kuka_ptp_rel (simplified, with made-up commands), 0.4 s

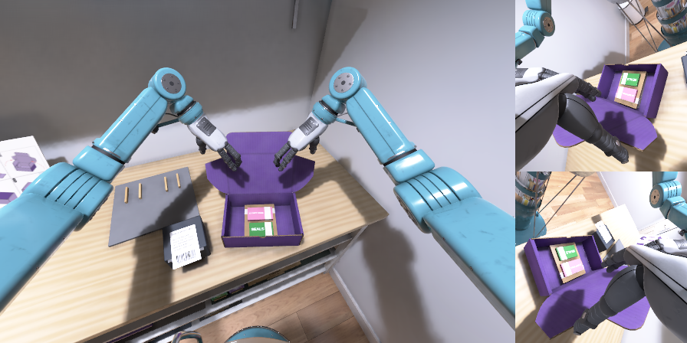R joints 68 16 -36 66 76 -101 -85, 550 -118 1048, 23 2 -97, -47 88 -10, 96, tips 15 -12 123, 21 106 124, 4 106 125. L joints 69 19 -42 67 81 -97 -85, 550 115 1048, 24 -1 -97, 47 88 10, 96, tips 15 12 123, 21 -105 124, 4 -106 125. Torso joints 370. Base. Head 0 46. Camera 130 -2 1427, 69 0 -72, 0 -100 0

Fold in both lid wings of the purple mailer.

R: PTP_REL {A1 -0.03, A2 0.09, A3 0.05, A4 -0.06, A5 0.05, A6 -0.01, A7 -0.14}
L: PTP_REL {A1 0.07, A2 -0.14, A3 -0.07, A4 -0.12, A5 -0.07, A6 0.02, A7 0.04}
SET_base({forward 18.2, left -23.6, turn_left 1.52})
